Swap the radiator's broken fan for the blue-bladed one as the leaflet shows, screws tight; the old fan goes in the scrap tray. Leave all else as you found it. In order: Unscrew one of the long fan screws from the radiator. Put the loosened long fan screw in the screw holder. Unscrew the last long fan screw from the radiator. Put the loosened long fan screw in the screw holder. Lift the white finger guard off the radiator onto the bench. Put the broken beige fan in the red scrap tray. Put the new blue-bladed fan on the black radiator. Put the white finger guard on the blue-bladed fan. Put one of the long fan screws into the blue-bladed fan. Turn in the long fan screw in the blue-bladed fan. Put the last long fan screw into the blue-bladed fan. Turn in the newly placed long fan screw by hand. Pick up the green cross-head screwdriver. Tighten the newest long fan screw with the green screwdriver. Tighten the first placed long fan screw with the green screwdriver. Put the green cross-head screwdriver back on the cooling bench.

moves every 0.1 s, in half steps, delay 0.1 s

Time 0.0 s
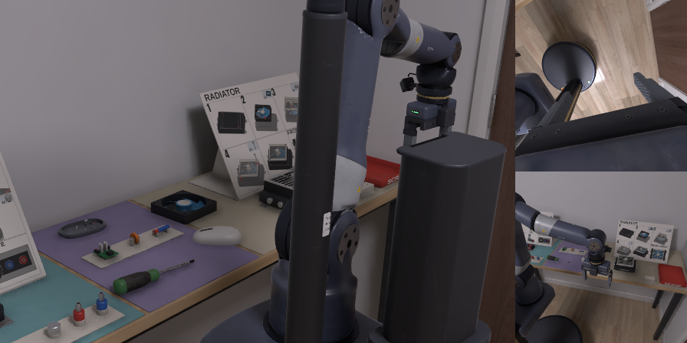C520 R589611581500600500573500568110e541526517

hold
B500497501
B501489503
B502478506
B503468509
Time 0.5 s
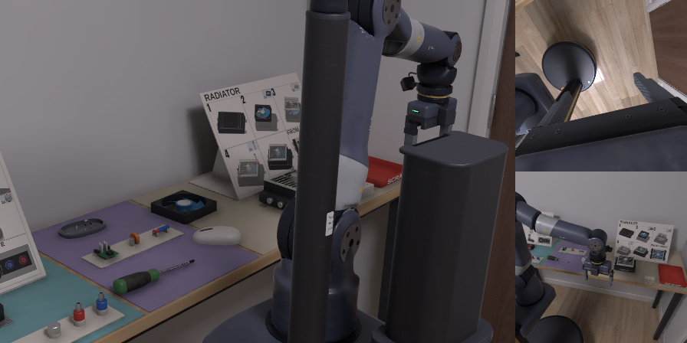C520 R590610583500600501573499569110e542526518

B504458512
B504451514
B505443517
B506439518
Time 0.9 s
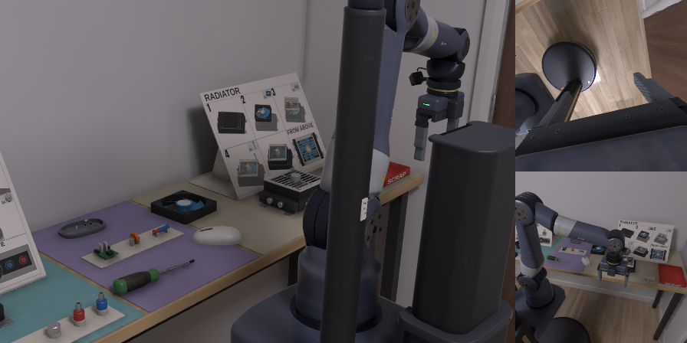C520 R600611599500600500570499571110e552526531

B507436519
B507434519
B506433520
R500500500 B506436519
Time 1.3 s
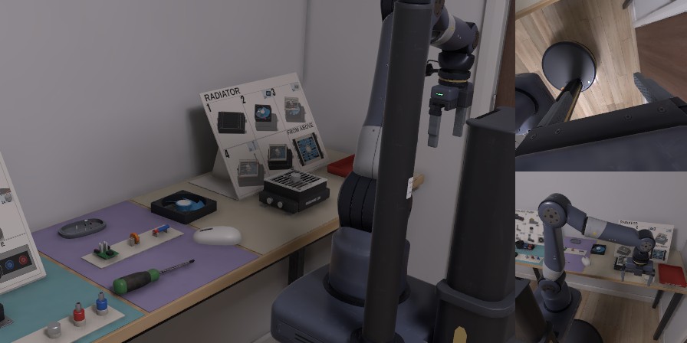C520 R612611624500600500566500575110e568526553

B506440517
B505446516
B504452514
B504460512
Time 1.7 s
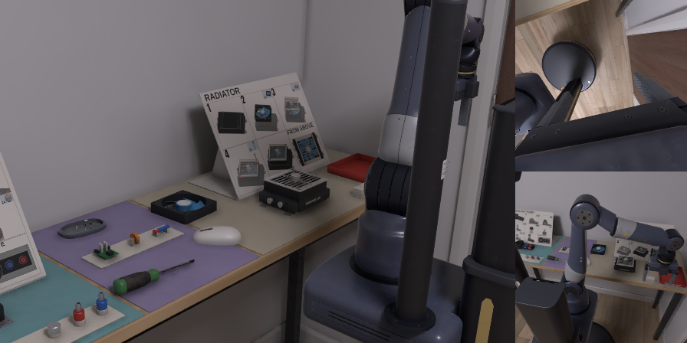C520 R622611647500600500562500579110e582526574

B503470509
B502480506
B500491502
hold
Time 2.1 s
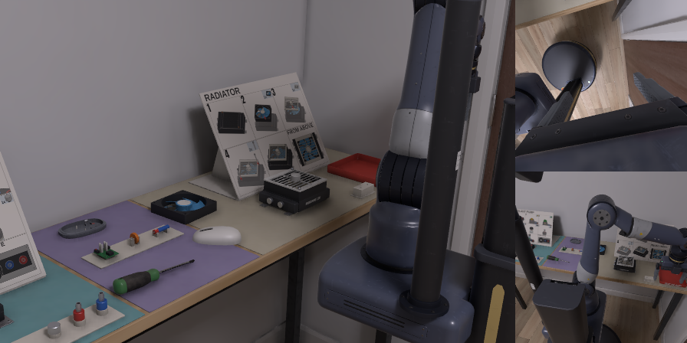C520 R626611658500600500560500580110e589526586

hold
hold
hold
R457500494500534500460
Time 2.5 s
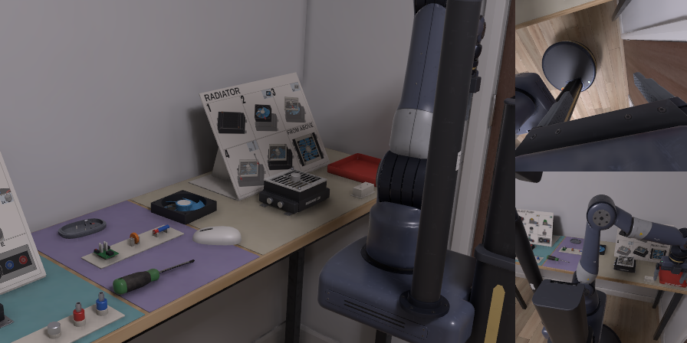C520 R626611657500600500560500580110e589526586

R413498488500570500460
R395498486500582500460
R397498487500584500460
R397498487500584500460
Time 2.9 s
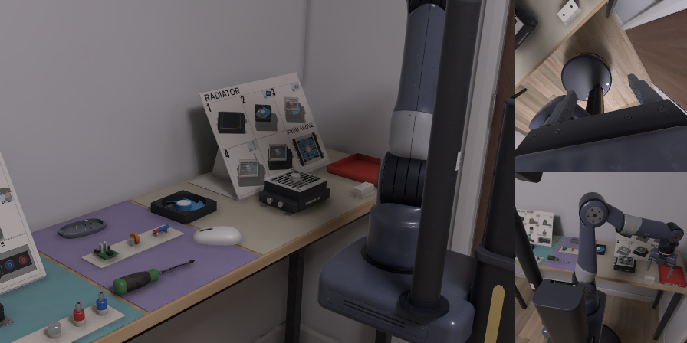C520 R609611655500600500590500543087e584525580

R394498487499584502460
R397500487499584502460
R399500488500584500460
R399500488500584500461
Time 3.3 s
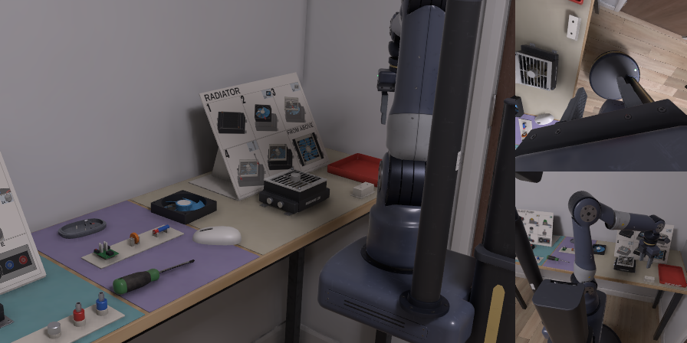C520 R586611652501600500598499481051e580524574

R397500487499584502500
R397500487501584503500
R399500488502582501500
R397500487500584500500
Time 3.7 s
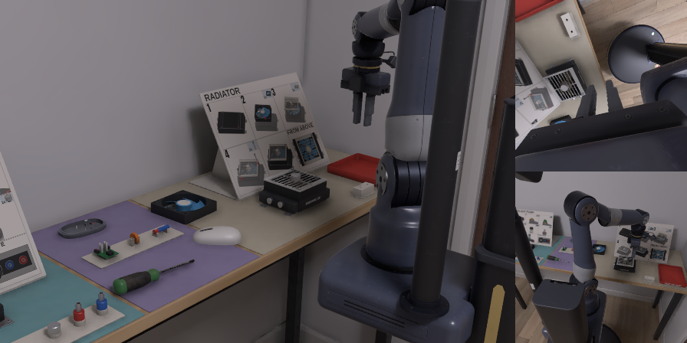C520 R564611650500600500568500427017e579524572

R399502488500586500500
R403516488500592500500
R410534488501600503500
R429558493501604503500
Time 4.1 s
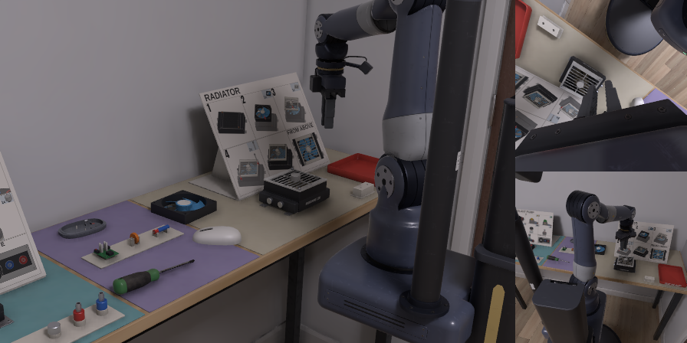C520 R543613647501600500508500400017e576524575

R453578496500604500500
R476594497500598500500
R492596497502584501500
R498578499502550501500
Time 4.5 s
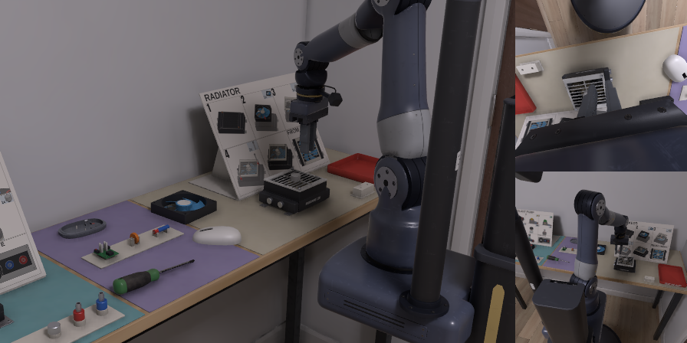C520 R534631646501600500438500421017e570526584

R500550500500518500500
R500526500
hold
hold
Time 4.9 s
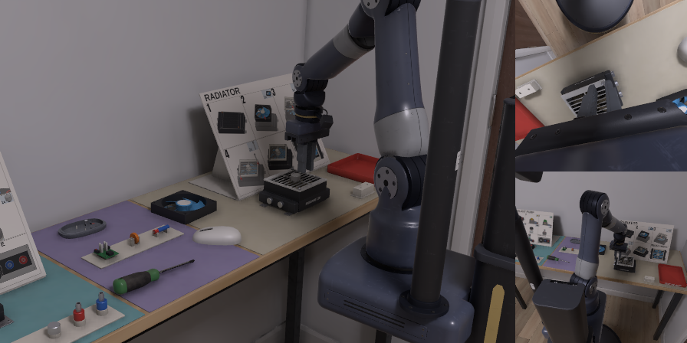C520 R534641646500600500427500431017e566528591

hold
hold
R496518507
R490536515500498500500
R487546518
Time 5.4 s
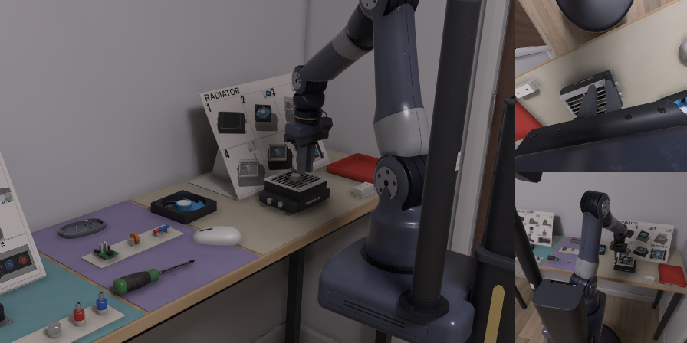C520 R533643647500600500428500431017e565528592

R488542516
R494532510
R498522503
R501510498
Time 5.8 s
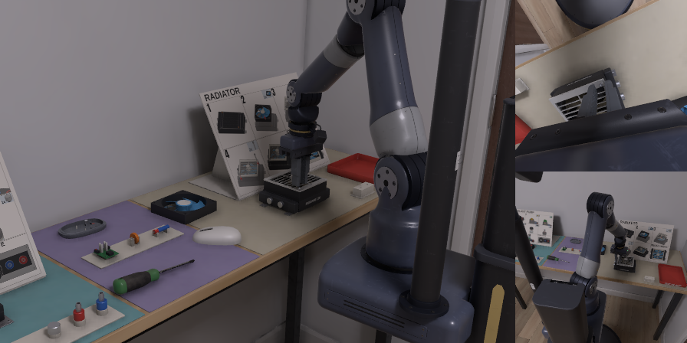C520 R531651650501600499428500430017e561532600

R501504498
hold
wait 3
R503498499
hold
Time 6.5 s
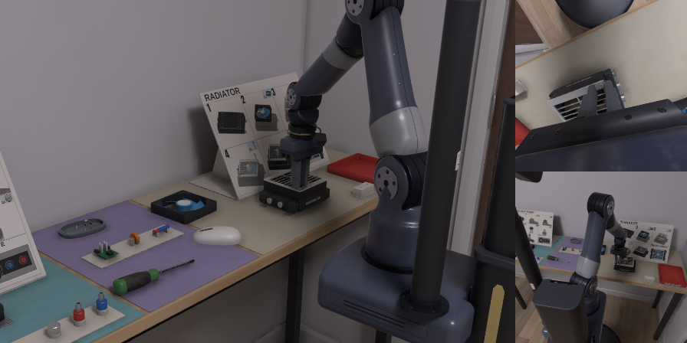C520 R531652650500600500428500430017e560532601

hold
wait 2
R500502500
hold
R500502500
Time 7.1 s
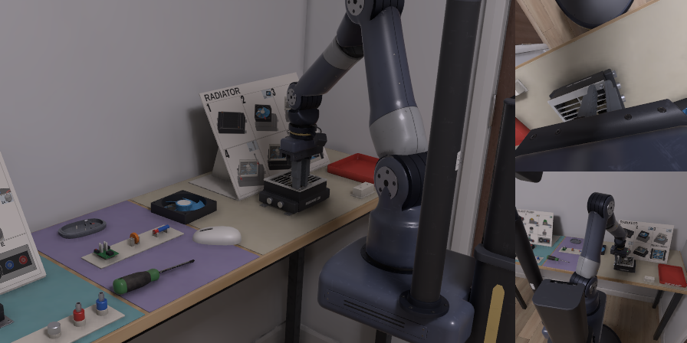C520 R531653650500600500428500430017e560532601

R501504498
R501504498
R500504500
R500504500
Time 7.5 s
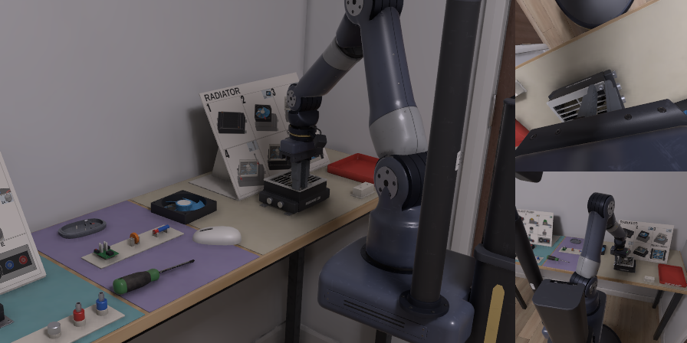C520 R531654650500600500428500430017e560533601

R500504500
R501504498
R501504498
R501500498
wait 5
R501500498500500500496
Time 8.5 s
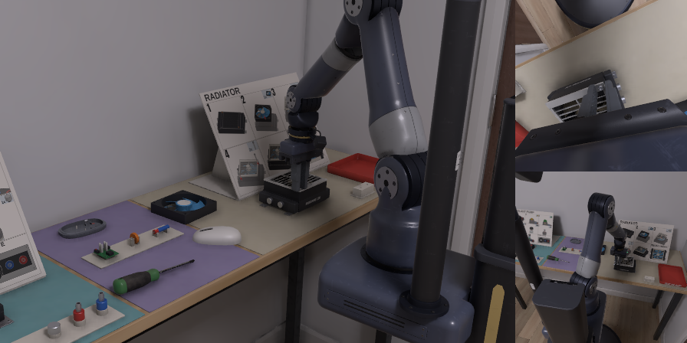C520 R531654650500600500428500430017e559533602

R500498500
R502498501500500500485
hold
hold
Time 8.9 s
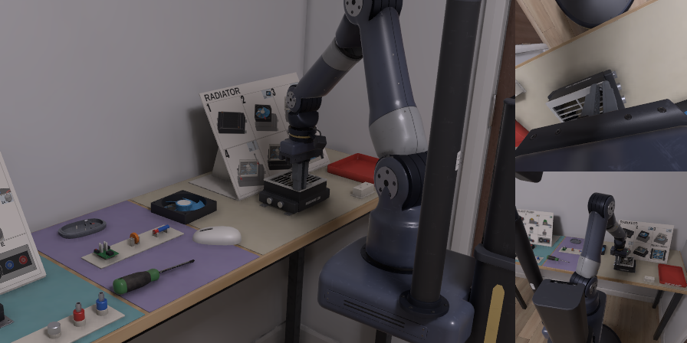C520 R531654650501600500428500430008e560533602

hold
R501500498499480502500
R501500498499436502500
R501500498500398500500
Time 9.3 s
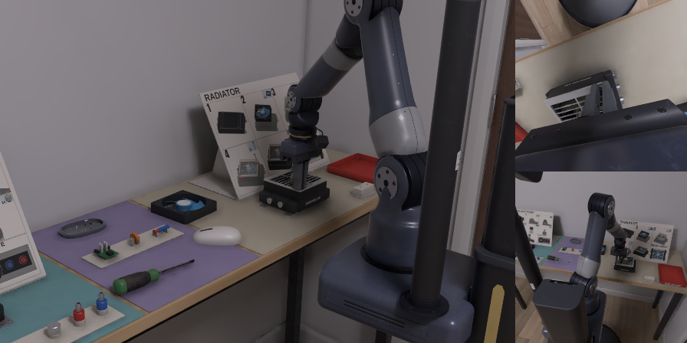C520 R531654650500600500437500422008e560533602

R500500500500384500500
R500500500500380500500
R500500500499380502500
R500500500499380502500
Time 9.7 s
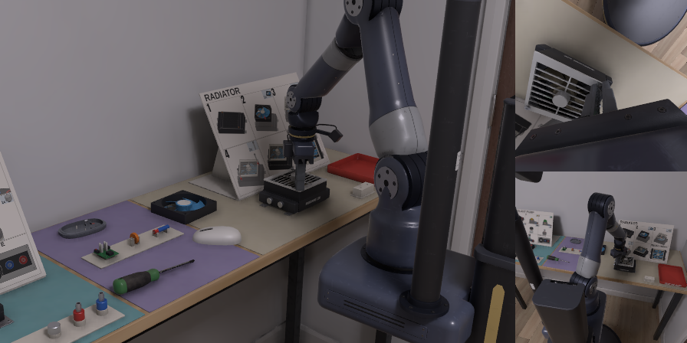C520 R531654650501600500518500402008e560533602

R500500500500380500500
R500500500502380501500
R500500500501380503500
R500500500499382502500
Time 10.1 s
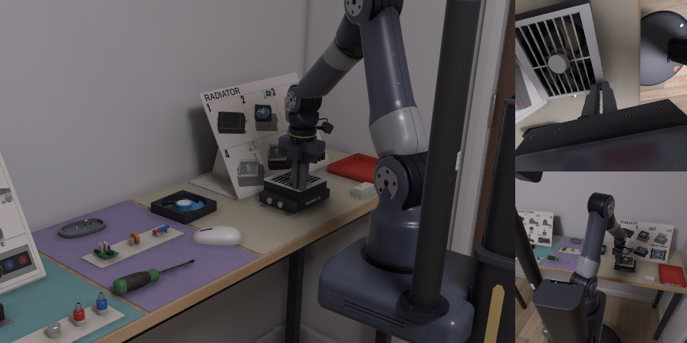C520 R531654650500600501588500452008e560533601

R500500500500380500500
R500500500500380500500
R500500500500380500500
R500500500500380500500
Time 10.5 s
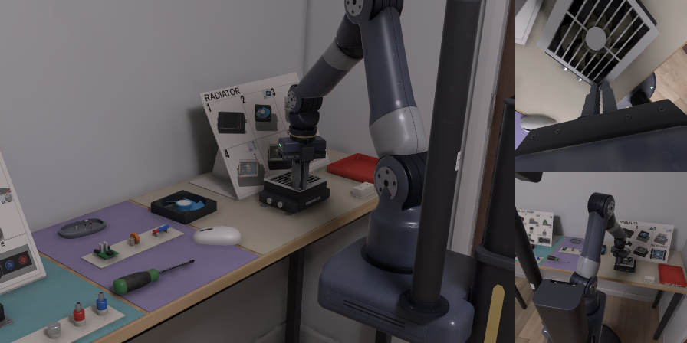C520 R531654650500600500592500538008e560533601

R500500500500380500500
R500500500500382500500
R500500500502382501500
R500500500499382502500
